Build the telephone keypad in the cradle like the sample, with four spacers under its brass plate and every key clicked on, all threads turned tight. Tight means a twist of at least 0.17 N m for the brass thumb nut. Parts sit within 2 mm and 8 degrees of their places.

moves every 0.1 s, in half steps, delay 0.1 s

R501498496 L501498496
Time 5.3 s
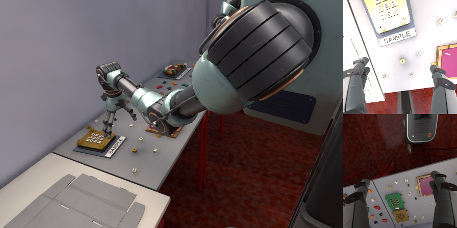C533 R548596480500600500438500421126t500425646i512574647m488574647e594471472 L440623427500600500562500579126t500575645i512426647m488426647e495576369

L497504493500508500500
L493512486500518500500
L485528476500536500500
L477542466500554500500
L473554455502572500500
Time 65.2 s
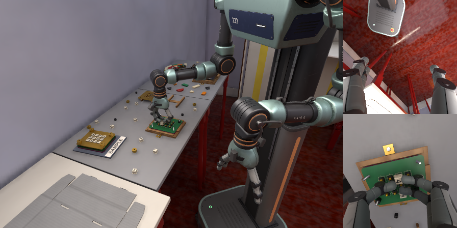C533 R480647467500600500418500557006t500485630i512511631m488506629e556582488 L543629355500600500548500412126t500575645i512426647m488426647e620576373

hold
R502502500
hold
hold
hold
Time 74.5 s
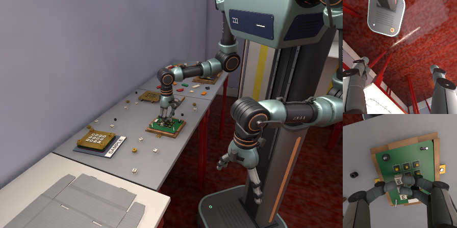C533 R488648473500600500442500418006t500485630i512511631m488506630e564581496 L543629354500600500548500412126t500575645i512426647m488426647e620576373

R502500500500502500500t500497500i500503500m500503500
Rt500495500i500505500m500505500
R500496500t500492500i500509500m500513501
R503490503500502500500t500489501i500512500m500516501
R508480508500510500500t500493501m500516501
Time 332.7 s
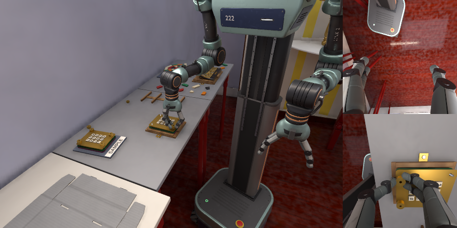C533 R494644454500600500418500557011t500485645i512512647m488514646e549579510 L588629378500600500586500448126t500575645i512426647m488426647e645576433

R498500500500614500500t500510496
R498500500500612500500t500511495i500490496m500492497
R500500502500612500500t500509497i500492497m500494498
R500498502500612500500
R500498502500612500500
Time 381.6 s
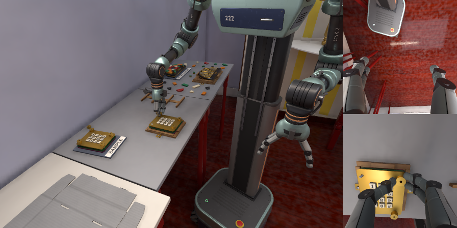C533 R476644485500600500530500596016t500484646i512516646m488517646e519562548 L588629378500600500586500448126t500575645i512426647m488426647e645576433

R502498500500394500500m500498500
R502498500500386500500
R502498500500386500500t500502499m500498500
R500498500500388500500
R500498500500386500500
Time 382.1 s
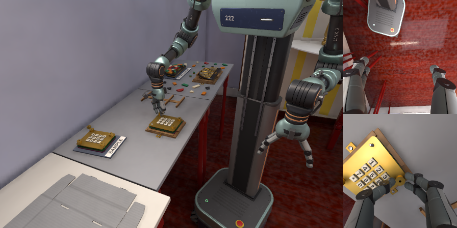C533 R477644485500600500441500581019t500482645i512518646m488517646e519562548 L588629378500600500586500448126t500575645i512426647m488426647e645576433

R500498500500388500500t500502500
R500498500500388500500
R500500500500388502500t500503500
R502500502500390502500t500503499
R502498502500388500500
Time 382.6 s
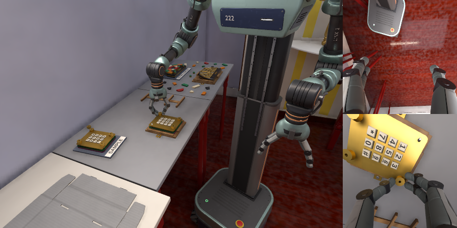C533 R477644485500600500401500487019t500482646i512518646m488517646e519562548 L588629378500600500586500448126t500575645i512426647m488426647e645576433

R500498500500386500500
R498500500500388500500t500502499
R500500498500386500500
R500498498500386500500
R500498498500386502500
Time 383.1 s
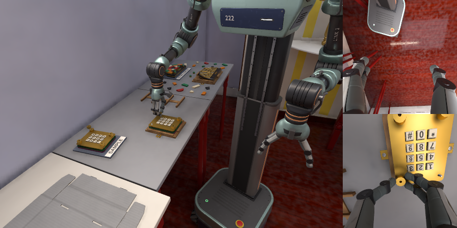C533 R477644485500600500463500407017t500483645i512518646m488517646e519562548 L588629378500600500586500448126t500575645i512426647m488426647e645576433

R500498498500388502500
R500498498500388500500
R500498498500388500500
R500498498500386500500
R500498498500386500500
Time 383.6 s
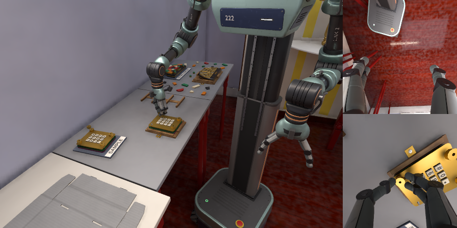C533 R477644485500600500564500423018t500483645i512518646m488517646e519562548 L588629378500600500586500448126t500575645i512426647m488426647e645576433

R501498496500388500500
R503498497500390500500
R505498497500386500500
R504498499500386500500t500503500
R504500499500388500500
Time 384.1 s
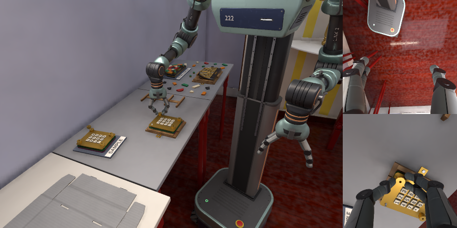C533 R476644485500600500596500529018t500483645i512518646m488517646e518562548 L588629378500600500586500448126t500575645i512426647m488426647e645576433

R504500501500408500500
R504498501500452500500t500503499
hold
hold
hold
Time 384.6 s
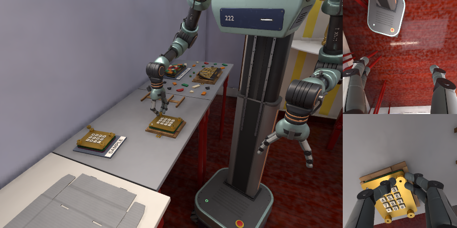C533 R476644485500600500568500574017t500484646i512518646m488517646e519562548 L588629378500600500586500448126t500575645i512426647m488426647e645576433

R502500502i500497501m500498501
R502500502500502500500t500501500i500496500m500497501
Rt500501500i500495500m500496501
R502500500500504500500t500501500i500494500m500495500
Rt500501500i500495500m500494500
R502500500500504502500t500502499i500499499m500498499
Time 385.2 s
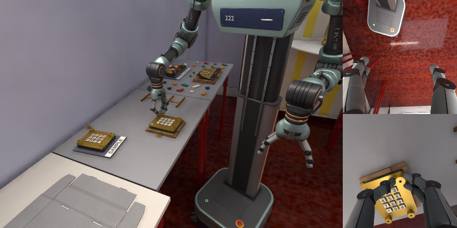C533 R477644485500600500569500572014t500483646i512514647m488514647e519562548 L588629378500600500586500448126t500575645i512426647m488426647e645576433

R502500500500506502500t500507497i500497498m500496498
R500500500500516500500t500512495i500494497m500493496
R500500500500552500500t500515494i500492497m500490496
R500498500500592500500i500492497
R502498500500610500500t500509497i500495498m500493498
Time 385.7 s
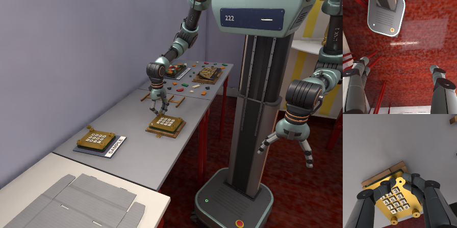C533 R476644485500600500582500557011t500484645i512513646m488513646e519562548 L588629378500600500586500448126t500575645i512426647m488426647e645576433

R502498500500614500500
R502498500500612500500i500494498m500492497
R502498498500612500500t500510496
R502498498500614500500m500491497
R502498498500612500500t500511495i500493497
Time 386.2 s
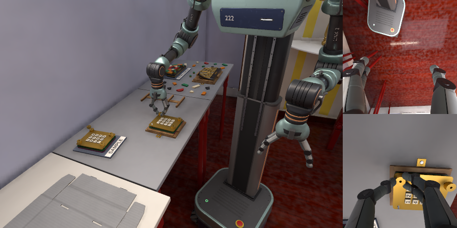C533 R477644485500600500590500457011t500484645i512513646m488513647e519562548 L588629378500600500586500448126t500575645i512426647m488426647e645576433

R500498498498614500500t500512495i500492497m500491496
R500498498498612500500
R500498498500612500500m500490496
R500498498500614500500
R500498498500612500500
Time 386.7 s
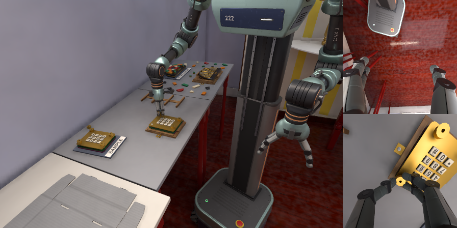C533 R477644485500600500505500400011t500485645i512513646m488513646e519562548 L588629378500600500586500448126t500575645i512426647m488426647e645576433

R502498500500612500500
R500498500500612500500
R500498500500612500500
R500498500500612500500
R500498500500614500500
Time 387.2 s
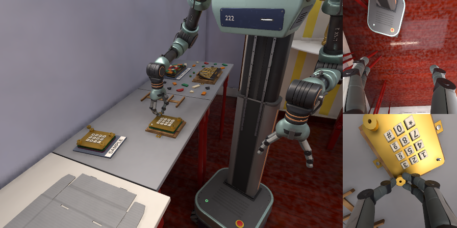C533 R477644485500600500416500446011t500485645i512512646m488513646e519562548 L588629378500600500586500448126t500575645i512426647m488426647e645576433

R500498500500614500500
R502498502500614500500
R502498502500610500500
R502498500500612500500
R502498500500614500500
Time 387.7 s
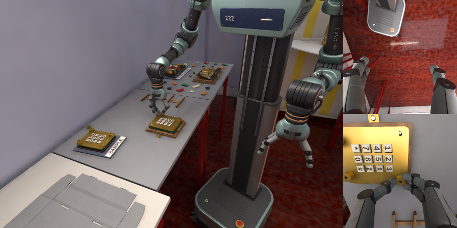C533 R477644485500600500412500548011t500485645i512512646m488513646e519562548 L588629378500600500586500448126t500575645i512426647m488426647e645576433

R502498500500614500500
R502498500500612500500
R502498500500612500500
R502498500500612500500
R502498500500578500500
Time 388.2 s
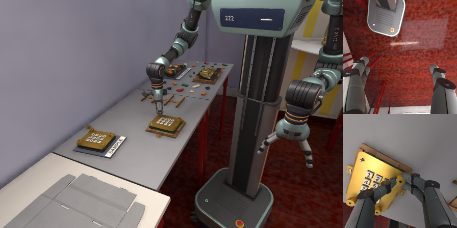C533 R476644485500600500510500599011t500485645i512512646m488513646e519562548 L588629378500600500586500448126t500575645i512426647m488426647e645576433

R504498501500536500500
hold
hold
R504496501500498500500i500493497m500492497
R504496501500496500500t500505498i500497499m500496499
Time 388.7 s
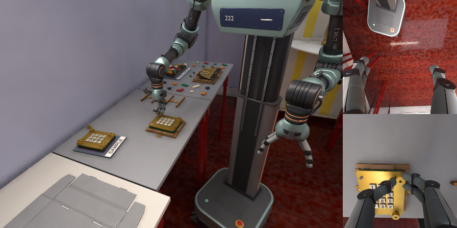C533 R476644485500600500536500593011t500485645i512512646m488513646e519562548 L588629378500600500586500448126t500575645i512426647m488426647e645576433

R504496501500490500500t500499500i500501500m500501500
R504496501500478500500t500498500i500502500m500502500
R502496500500444500500t500497500i500503500m500503500
R502496500500408500500i500503500m500504500
R500498498500392500500t500498500m500503500
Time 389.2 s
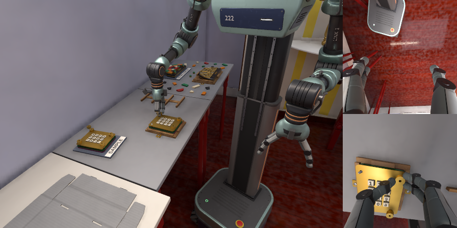C533 R477644485500600500514500599016t500482645i512515646m488514647e519562548 L588629378500600500586500448126t500575645i512426647m488426647e645576433

R500498500500386500500
R500498500500388500500t500500499i500501500m500501500
R502498500500388500500t500501500i500502500m500502500
R502498500500388500500t500500501
R502498500500388500500t500500501
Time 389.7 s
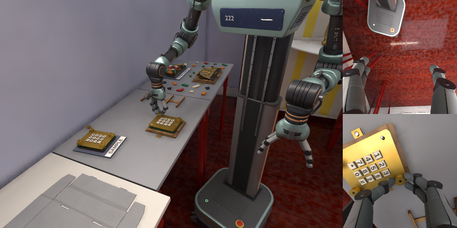C533 R476644485500600500421500561020t500480645i512517646m488517647e519562548 L588629378500600500586500448126t500575645i512426647m488426647e645576433

R502500500500386500500t500499500
R500500498500386500500
R500498498500386500500
R502498500500388500500
R502498500500386500500
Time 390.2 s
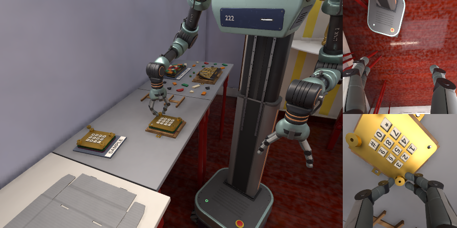C533 R476644485500600500408500461022t500480645i512519646m488519647e519562548 L588629378500600500586500448126t500575645i512426647m488426647e645576433

R502498500500388500500
R500498500500386500500
R500498500500386500500
R500500500500388500500
R502500500500388500500
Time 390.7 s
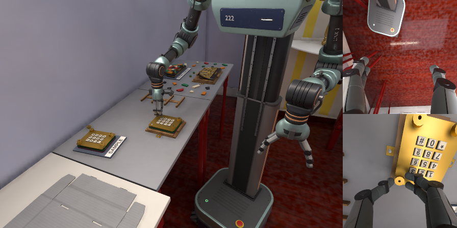C533 R476644485500600500501500400022t500480645i512519646m488519647e519562548 L588629378500600500586500448126t500575645i512426647m488426647e645576433

R502498500500386500500
R502498498500386500500
R502498498500390500500
R500498500500388500500
R500498500500388500500
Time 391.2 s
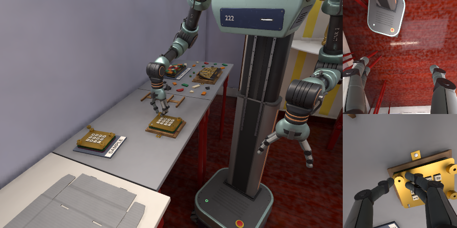C533 R477644485500600500583500444022t500479645i512519646m488519647e519562548 L588629378500600500586500448126t500575645i512426647m488426647e645576433

R502500500500386500500
R502498500500386500500
R502498500500388500500
R502498500500390500500
R502500500500424502500
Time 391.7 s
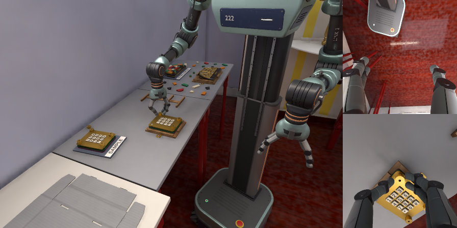C533 R477644485500600500584500554022t500479645i512519646m488519647e519562548 L588629378500600500586500448126t500575645i512426647m488426647e645576433

R500498500500466502500
hold
R500498498500500500500
hold
hold
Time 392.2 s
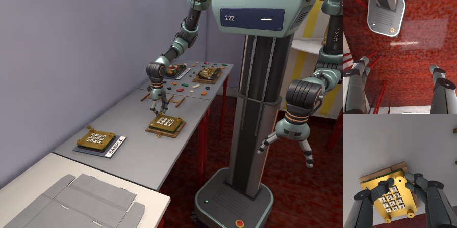C533 R476644485500600500568500574022t500479645i512519646m488519647e519562548 L588629378500600500586500448126t500575645i512426647m488426647e645576433

hold
R502500500
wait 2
R502500500t500502500i500499500m500498500
R502500500500502500500t500505500i500496500m500495500
R500500500
R500500500500502500500t500501500i500496500m500495500
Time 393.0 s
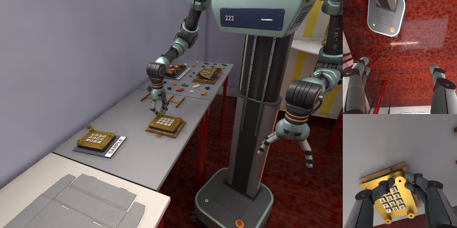C533 R477644485500600500568500573018t500482646i512517646m488516647e519562548 L588629378500600500586500448126t500575645i512426647m488426647e645576433

R502500500500504500500t500499500i500495500m500495500
R502500500500504500500m500499500
R502500500500506500500t500503499i500499500m500499499
R500500500500516500500t500509497i500497498m500496498
R500500498500552500500t500514495i500494497m500492497
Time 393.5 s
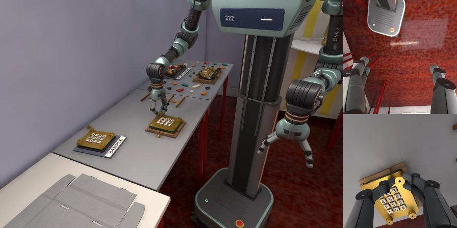C533 R477644485500600500572500569015t500481646i512513647m488513647e519562548 L588629378500600500586500448126t500575645i512426647m488426647e645576433

R502498498500590500500t500510497i500495498m500494498
R502498500500608500500i500495498m500494498
R502498500500610500500t500510496i500493497m500493497
R504498501500614500500t500508497i500494498m500495498
R504498501500612500500
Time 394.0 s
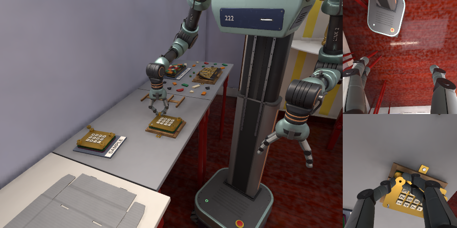C533 R476645485500600500599500488011t500484645i512513646m488512646e519563547 L588629378500600500586500448126t500575645i512426647m488426647e645576433

R502498498500614500500
R502498498500612500500t500510496i500494498m500494498
R502498498500614500500t500512495i500493497m500493497
R502498498500612500500i500492497m500492497
R502498498500612502500t500508497i500495498m500495499
